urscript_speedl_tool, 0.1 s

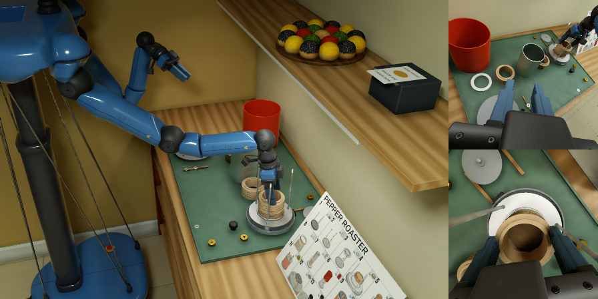R 189 1023 1270, 21 98 -6, -26 0 -96, 78. L -153 782 1734, 75 55 -38, -37 -13 -92, 28. Base. Camera 1156, 1 55 84, 100 -1 0

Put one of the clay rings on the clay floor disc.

speedl(in_tool([-0.002, 0.003, 0.020, 0.00, 0.00, 0.00]), a=5) # right
rq_move(64) # right
speedl(in_tool([0.000, 0.000, 0.000, 0.00, 0.00, 0.00]), a=5) # left
rq_move(179) # left
set_base([0.000, 0.000, 0.00])
